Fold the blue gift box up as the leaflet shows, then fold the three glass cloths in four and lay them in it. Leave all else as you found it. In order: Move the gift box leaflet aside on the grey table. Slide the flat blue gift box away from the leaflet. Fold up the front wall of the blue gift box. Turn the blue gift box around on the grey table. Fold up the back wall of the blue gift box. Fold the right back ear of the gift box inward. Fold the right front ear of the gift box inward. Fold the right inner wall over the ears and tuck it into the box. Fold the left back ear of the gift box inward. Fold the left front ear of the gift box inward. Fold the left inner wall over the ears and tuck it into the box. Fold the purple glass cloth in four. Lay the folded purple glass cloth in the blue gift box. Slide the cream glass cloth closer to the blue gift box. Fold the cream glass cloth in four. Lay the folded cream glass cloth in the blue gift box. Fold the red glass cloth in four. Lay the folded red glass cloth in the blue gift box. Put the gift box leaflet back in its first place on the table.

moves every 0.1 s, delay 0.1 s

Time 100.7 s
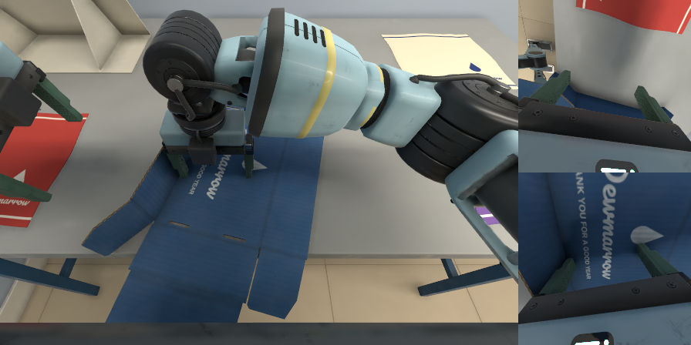C556 R478592310500600500600500499105e553550298 L430566302500599516502484599109e362530260 E500556

R507477499e509480502 L504500507497486499495
R512479501e512481502 L504500508496485499500
R518483501e518483501 L504500508496485498495e507495509
R522487501e522488500 L504500508497484498500
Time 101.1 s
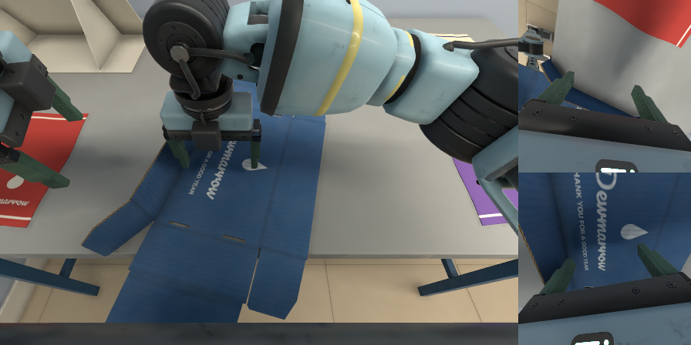C556 R481583310499600500600501499105e557541298 L431566305498599512482488598097e365529264 E500556

R523489501e523492499 L505500507497485499495
R523490501e524489498 L504501507496485499500
R523490501e525483497 L504500508497485498495
R524490501 L505500508497485498500
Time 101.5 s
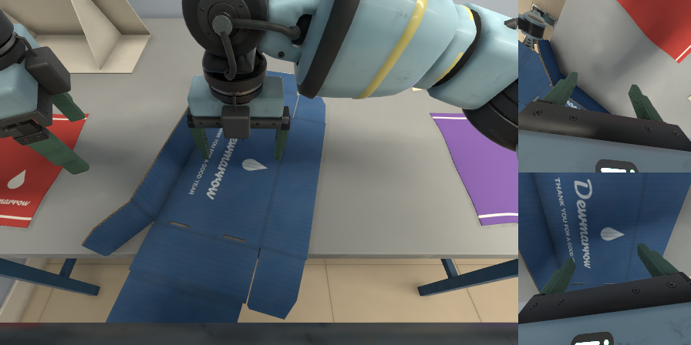C556 R491579311499600500600501499105e567536298 L433566308498600506459494591087e368528268 E500556

R524490501 L505500508497485499496
R523490501 L507501509497485499500
R523490501 L509501509497485499496
R524491501 L513501509499484499500
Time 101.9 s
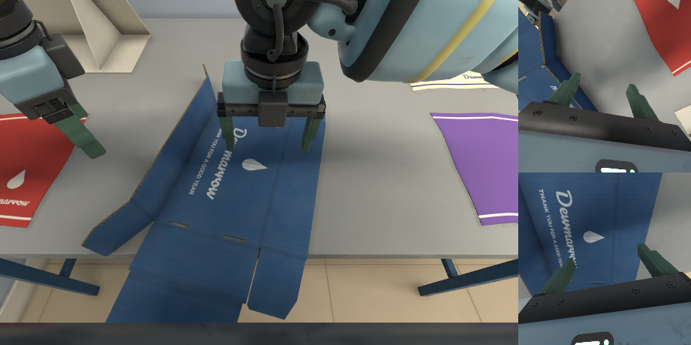C556 R502574311499600500600501499105e576532296 L435566312500600501439499579078e371527271 E500556

R524492501 L517502510500484500496
R525494502 L518502511500485500500
R525497502 L518502511500485500496
R525499502e525493490 L518502511500484500500
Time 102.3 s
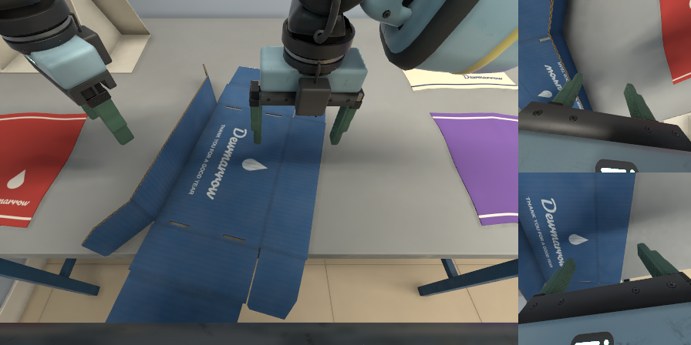C556 R512570312499600500600501499105e586531293 L442567316500600500422500562070e377527277 E500556

R525500503e524490489 L518502511500484500497
R526500503e523495489 L518502511500485499500
R525500502e522498489 L519503511500485499492
R526501503 L522505510500485500500
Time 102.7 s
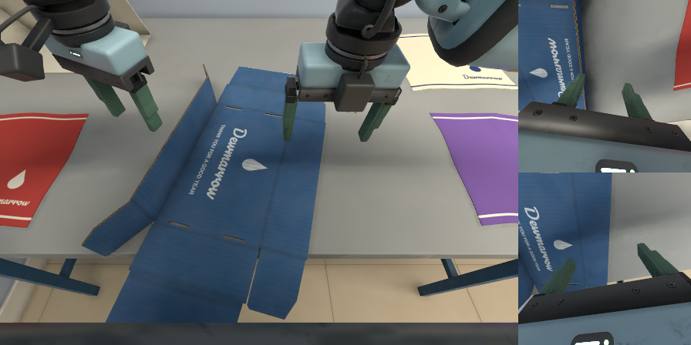C556 R524570312499600500600501499105e596529289 L450568321500600500409500542063e384526283 E500556

R525500503 L525505509500487500494e521496513
R520501502 L523506505500493500500
R513500501 L517505502
R506500500 L509504500
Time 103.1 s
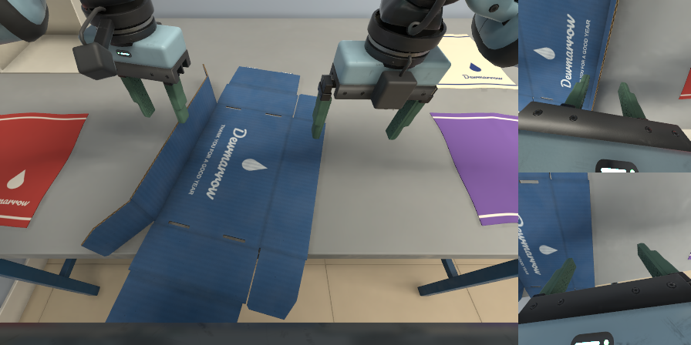C556 R534570313499600500600501499105e604529284 L460570324500600500403500525049e392525288 E500556

hold
hold
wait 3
L500500499
hold
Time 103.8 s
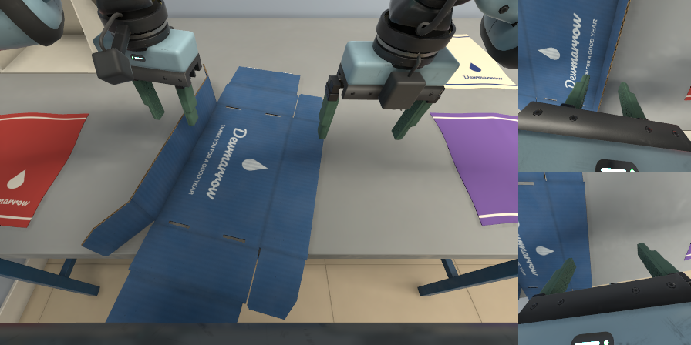C556 R536570313500600499600500499105e605530283 L463571324500600500403500525049e394526289 E500556

hold
hold
L499504500500500500497
L499508500500500500493
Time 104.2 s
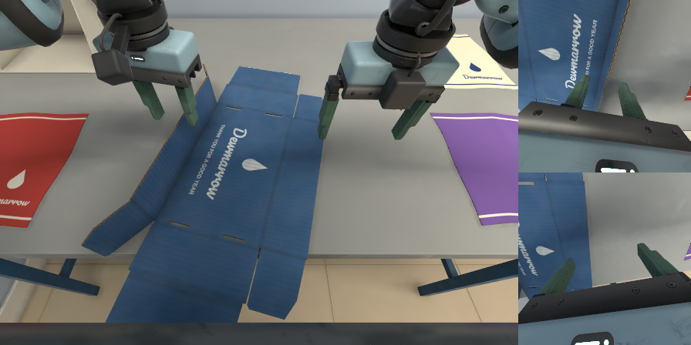C556 R536570313500600500600500499105e605530283 L463571324500600500403500525049e394526289 E500556

L499513500
L499516500499499500489
L499517500
L499516501500500500493
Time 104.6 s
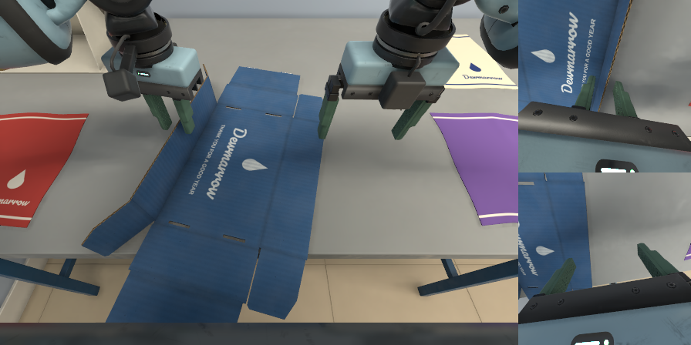C556 R536570313500600500600500499105e605530283 L462577324500600499403500524031e394528289 E500556

L500513500
L500509500
L500505500
hold
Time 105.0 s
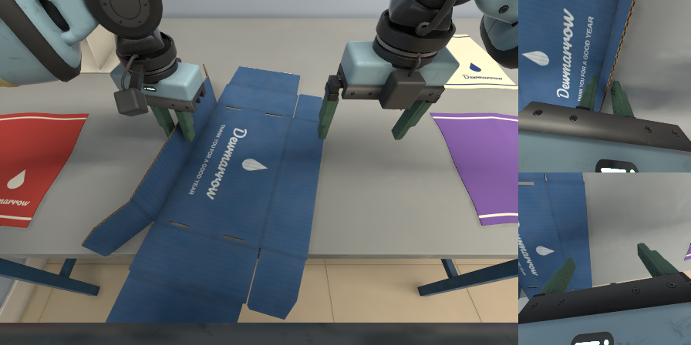C556 R536570313500600500600500499105e605530283 L462582324500600500403500524024e393531289 E500556

hold
hold
L500500500500500500495
hold
L500500500500500500495
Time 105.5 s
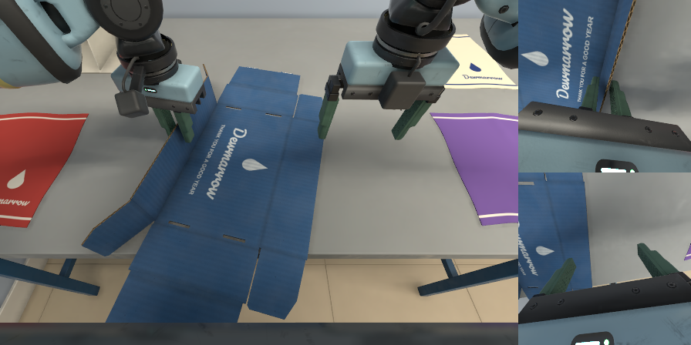C556 R536570313500600499600500499105e605530283 L462582324500600500403500524019e393532289 E500556

hold
L500500500500500500496
hold
L500500500500500500497
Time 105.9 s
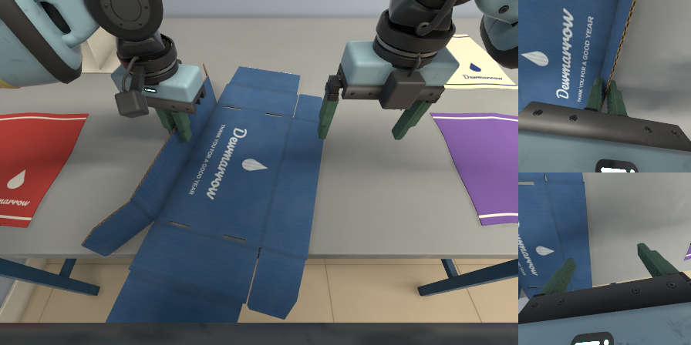C556 R536570313500600499600500499105e605530283 L462582324500600500403500524010e393532289 E500556

hold
L500500500500500500497
hold
hold
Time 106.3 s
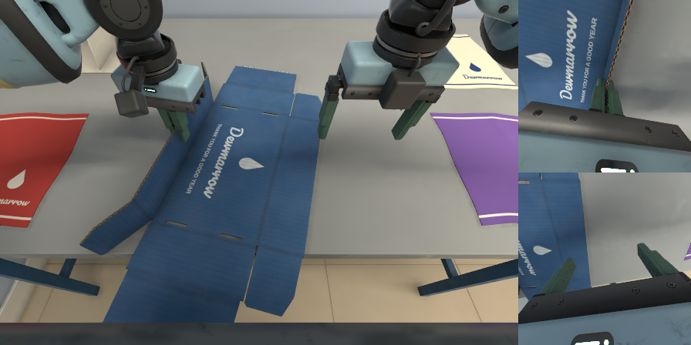C556 R536570313500600500600500499105e605530283 L462582324500600500403500525002e393532289 E500556

hold
hold
L500500500500500500505
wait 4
L502500502500503500500
L504500504500507500500
L506500506500511500500
L508500508501513500500e508498504
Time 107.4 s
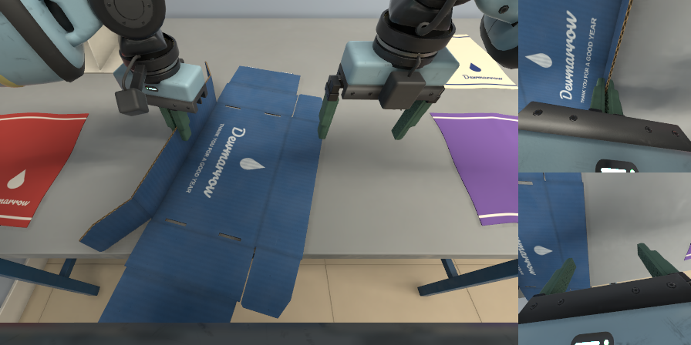C556 R536570313500600500600500499105e605530283 L463582325500600499404500529002e394532290 E500556

L509500509501514500500e510498505
L509500508500515500500e511497505
L510500508500515500500e511500505
L511500507500514500500e511502505
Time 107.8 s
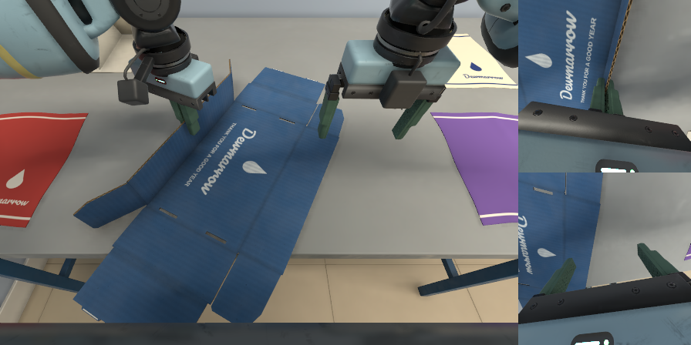C556 R536570313500600500600500499105e605529283 L466582328500600499413500549002e398531292 E500556

L511500507500514500500e512501505
L511500507501515500500
L512500506501514500500
L512501505500514500500
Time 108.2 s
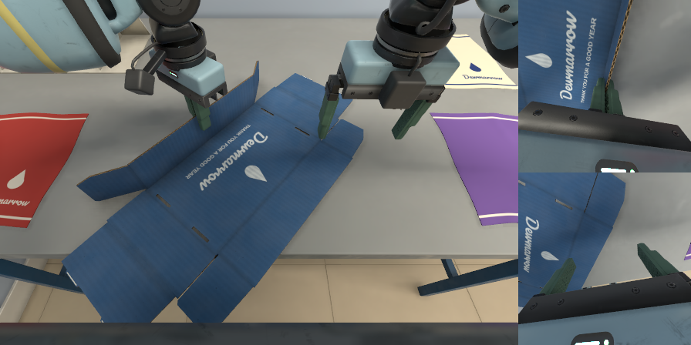C556 R536570313500600500600500499105e605530283 L471582332500600500426500567002e404532294 E500556

L513500505500514499500
L513500505501514500500
L514500505501515500500
L514500504501514499500
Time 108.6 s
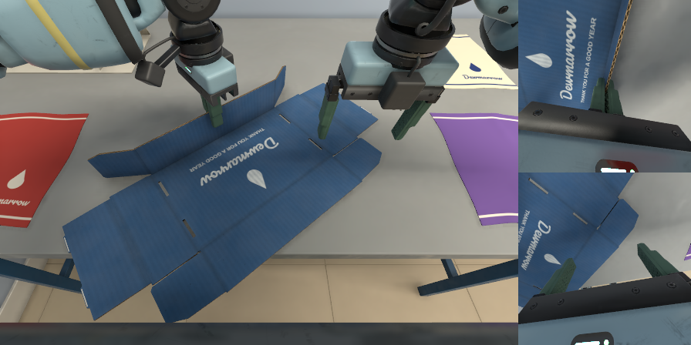C556 R536570313500600499600500499105e605530283 L477582334500600499442500581002e410532296 E500556

L514500504501514499500
L515500503500514500500
L515500502500514500500e515496503
L515500501500514500500
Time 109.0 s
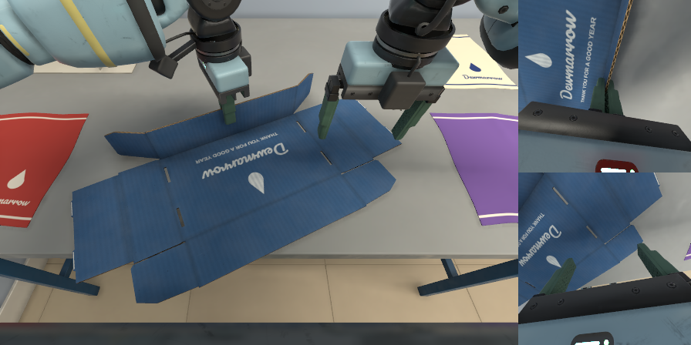C556 R536570313500600500600500499105e605530283 L483582335500600500461500592002e416533298 E500556

L515500501501515500500
L515500501501515500500
L515500500500514500500
L515500499500513500500
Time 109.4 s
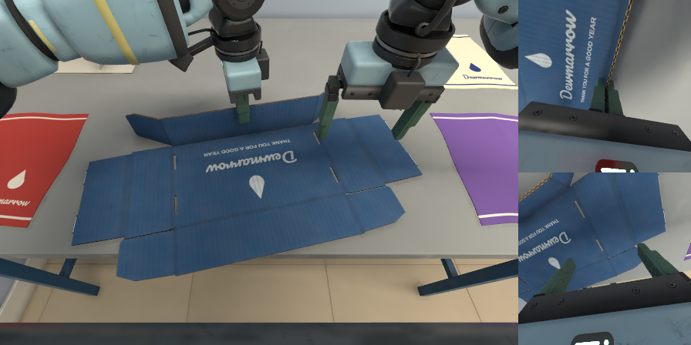C556 R536570313500600500600500499105e605530283 L490582336500600500483500599002e422532299 E500556

L512500499500511500500
L508500499500507499500
L504500500500504499500
hold
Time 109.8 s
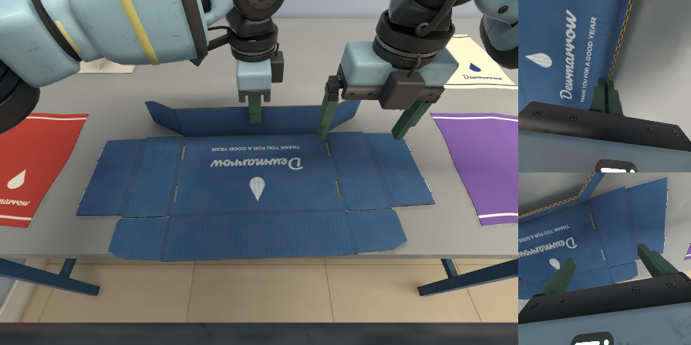C556 R536570313500600499600500499105e605530283 L495582335500600499499501600002e427533299 E500556

L500500500501500500500
hold
hold
L500500500500500500527
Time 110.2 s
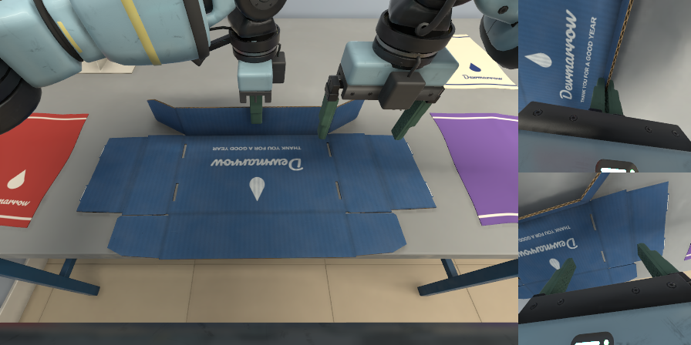C556 R536570313500600499600500499105e605530283 L495582335500600500500500600002e427533299 E500556

L499500501
hold
L500500500
hold
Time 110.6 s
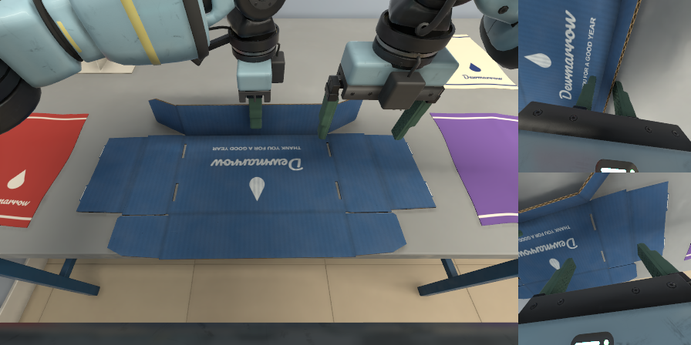C556 R536570313500600499600500499105e605530283 L495582336500600500500500600029e427532299 E500556

hold
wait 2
R497501500 L497491500500500500504
R493503501 L493482499500500500515
R489505501 L488475497501500500500
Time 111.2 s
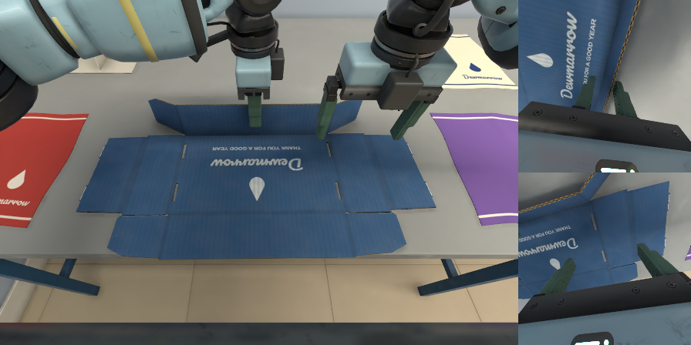C556 R535571313499600500600501499105e605530284 L494580335500600500500500600039e427532299 E500556

R487505500500499500500 L484474494502500500516e483483496
R486506500 L479482486505500500500
R486507500 L474493479508499500518
R487507500 L472499477509499500500
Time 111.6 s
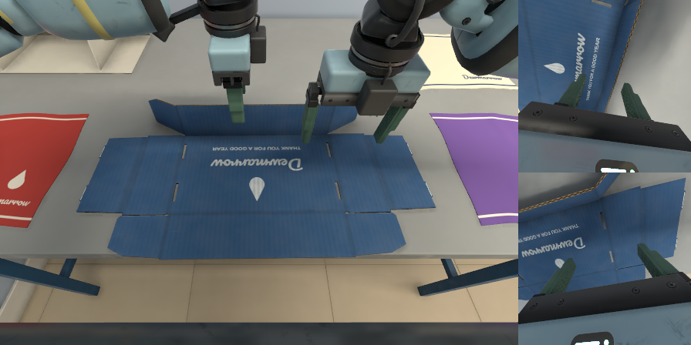C556 R529573314499600499600501500105e601531286 L486571331500600506500494600067e418526297 E500556

R487507500 L475500476509500500511
R487508500 L483503471506500500500
R487508500 L492506466503500501506
R487508500 L499507465e493498497
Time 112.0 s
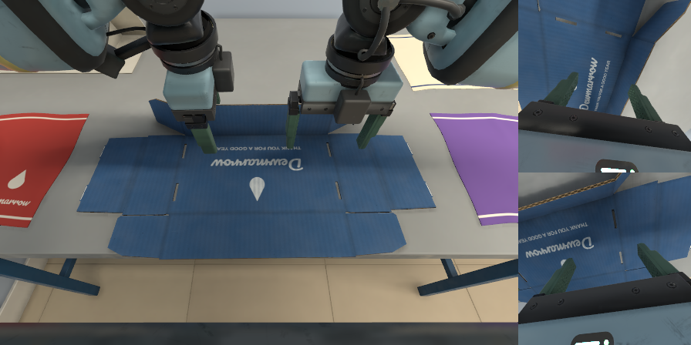C556 R523577314500600499600500500105e596532289 L477572319500599517499483599091e403526293 E500556

R487508500 L502507464500500500506e497498498
R487507500 L502508463e499500499
R487507500 L502507463499500500506e500500500
R489510500 L502508463e501500501
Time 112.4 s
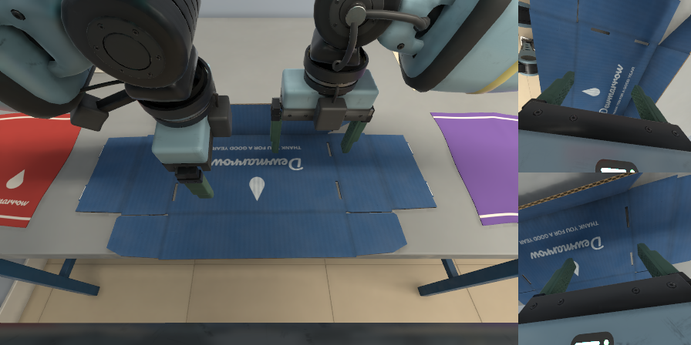C556 R517580314500600500600500500105e592533291 L478575303500598518499482598103e400525292 E500556

R490510500 L502508464499500500506
R492512500 L502510465
R495514500 L503514469
R497515500 L504523484
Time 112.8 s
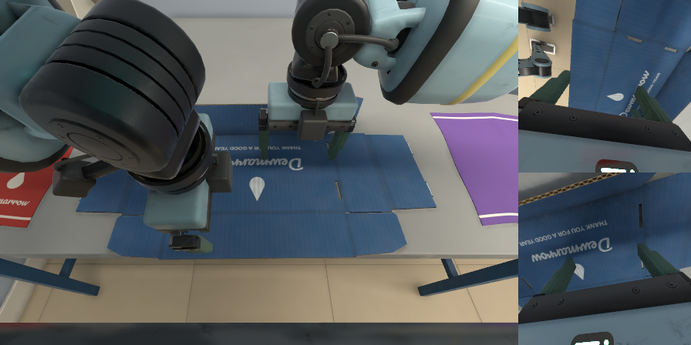C556 R513585314500600499600500500105e588535293 L478579287500598517499483598109e402526293 E500556

R498514500 L504531499
R499511500 L503528504500500500500
R500508500 L502519503
R500504500 L501509501
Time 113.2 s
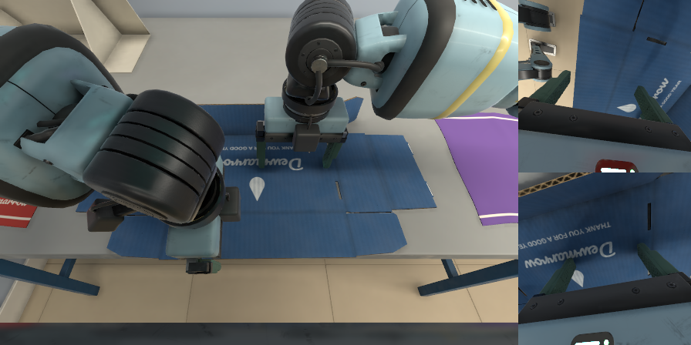C556 R513590314499600499600501500105e587539293 L480590285500599517499483599109e405532294 E500556

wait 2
R500500500
R500503500
R500506500
R500507500
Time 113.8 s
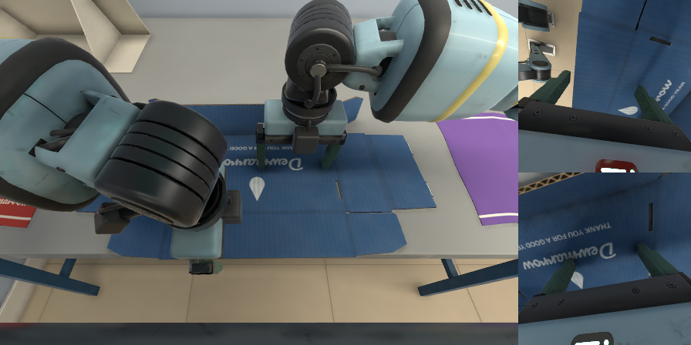C556 R513591314499600500600501500105e587540293 L480592285500598517500483598109e405534295 E500556

R500507500
R500508500500500500500
R500508500
hold
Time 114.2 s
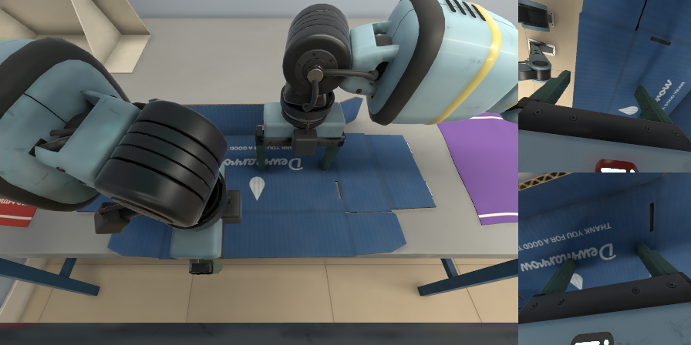C556 R513592314500600500600500500105e587540294 L480592286500598517500483598109e405534295 E500556

R500509500
hold
R500508500
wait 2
L500500505
L500500509e498496499
L500500508
L500500505
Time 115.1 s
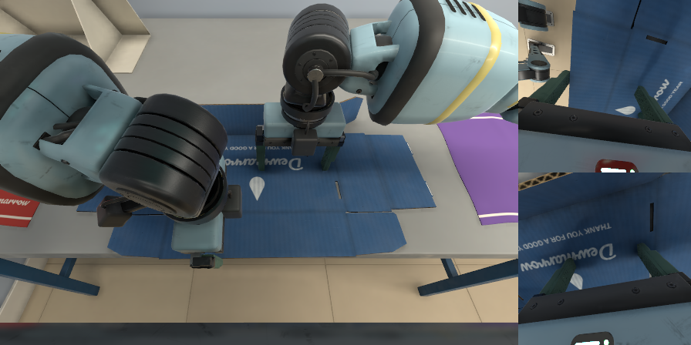C556 R513592314500600500600500500105e587540294 L480592287500599517500483599110e405533295 E500556

L500498504
L500496504
L500494504
L500492504
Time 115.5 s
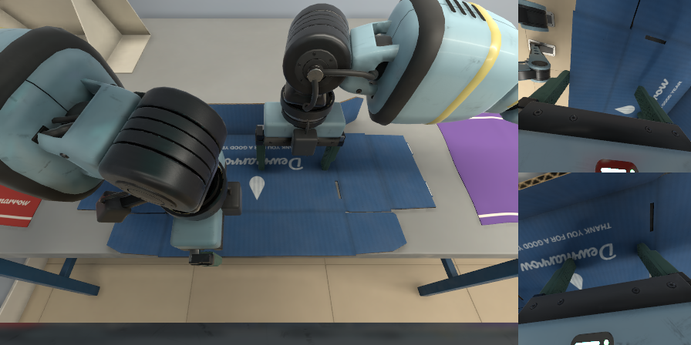C556 R513592314500600500600500499105e587540294 L480591288500599517500483599110e404533295 E500556

L500490504
L501488505
L501487506
L501487507
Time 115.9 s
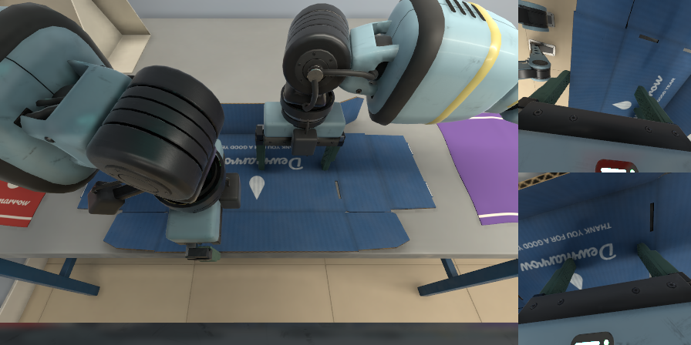C556 R513592314500600500600500499105e587540294 L480587289500599517500483599110e404531294 E500556

L501486509
R500509499 L501486510
L501486512
L500487514
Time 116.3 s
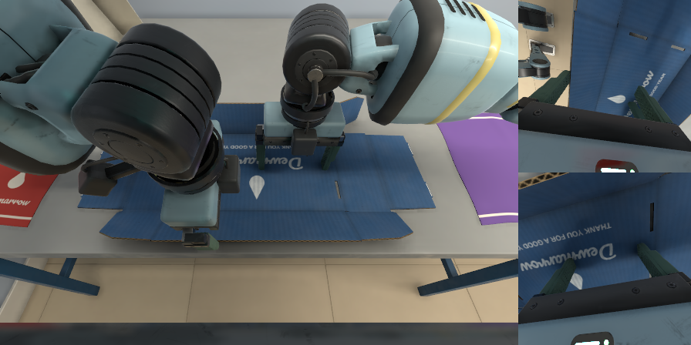C556 R513592314500600500600500499105e587540294 L480582291499599517500483599110e404528294 E500556

L500488515
L501490516
L501491517
L500493517
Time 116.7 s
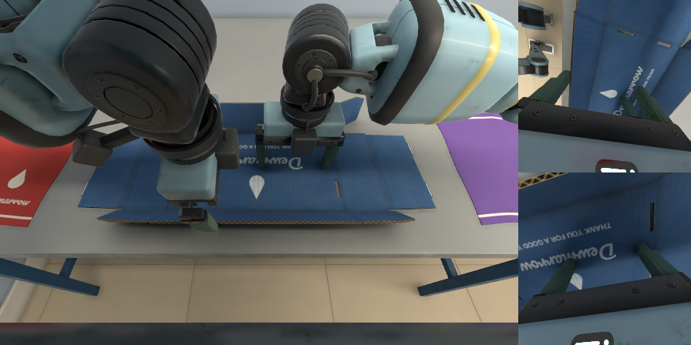C556 R513592315500600501600500499105e587540294 L480577296500599516500484599110e403526293 E500556

L500496518
L500499519
L500502520
L500503521e501499500
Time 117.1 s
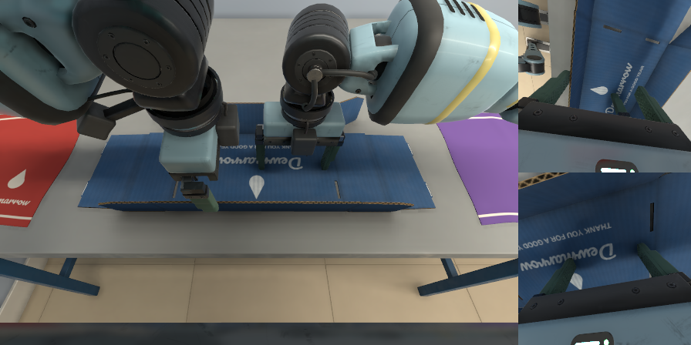C556 R513592315500600501600500499105e587540294 L480575303500599516500484599110e403526293 E500556

L500503521
L500504521
L500508521
L500510520
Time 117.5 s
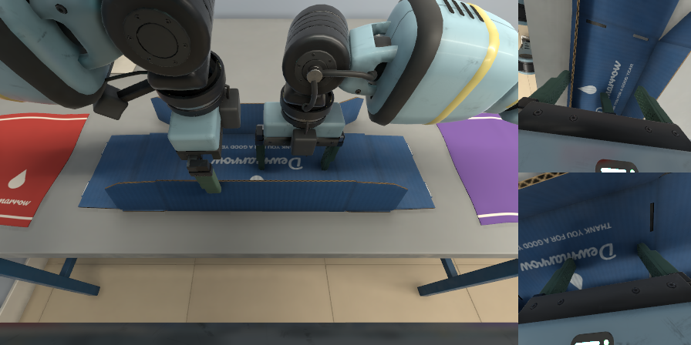C556 R513592315500600501600500499105e587540294 L480576310500599516500484599110e403526293 E500556

L499512518
L499513515
L500513512
L500512509
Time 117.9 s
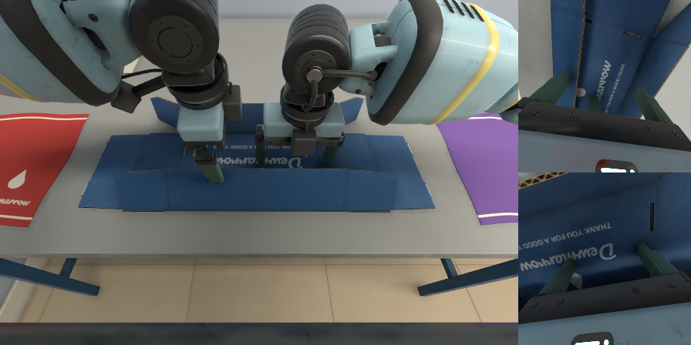C556 R513592315500600500600500499105e587540294 L480580317500599516499484599109e404529294 E500556

L500511507
L500511506
hold
hold
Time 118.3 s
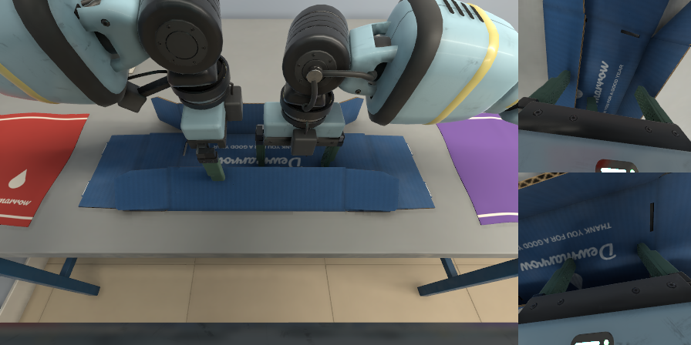C556 R513592315500600501600500499105e587540294 L480582318500599515500485599110e404531295 E500556

hold
hold
hold
hold
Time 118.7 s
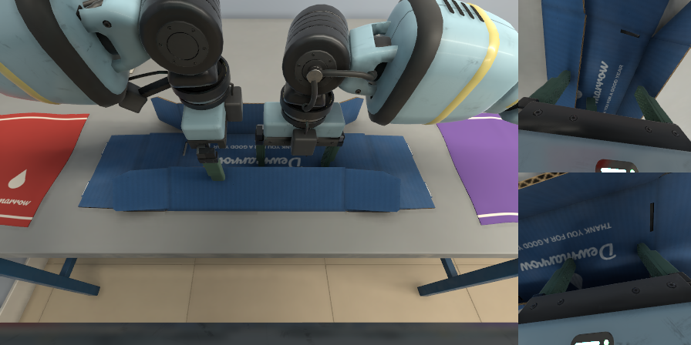C556 R513592315500600501600500499105e587540294 L480582318500599515500485599109e404531295 E500556

hold
hold
hold
hold
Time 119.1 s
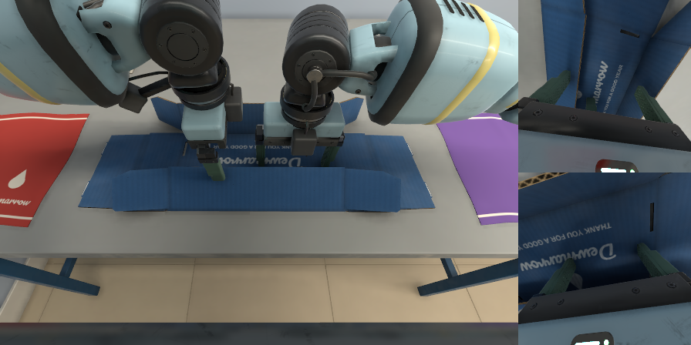C556 R513592315500600501600500499105e587540294 L480582318500599516500484599109e404531295 E500556

hold
hold
L500503500
L500498498
